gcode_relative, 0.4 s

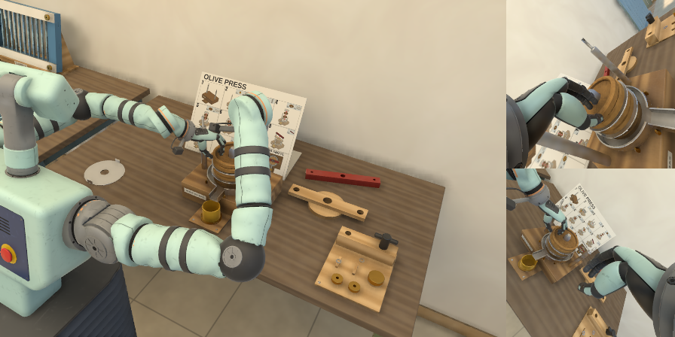R 417 -403 1121, 0 0 -100, 97 25 0, 19, tips 12 24 104, 20 56 105, 5 55 105. L 547 -217 969, 25 -17 -95, -73 62 -30, 18, tips 13 -24 104, 20 -55 105, 5 -55 105. Base. Camera -311 -760 1720, 71 34 -62, 46 -88 5

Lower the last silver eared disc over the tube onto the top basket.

T1 G91 G1 X-0.4 Y0.1 Z0.2 A0.0 B0.0 C0.0 S19.3
T2 G91 G1 X-25.3 Y65.0 Z1.6 A8.0 B3.2 C7.6 S19.2
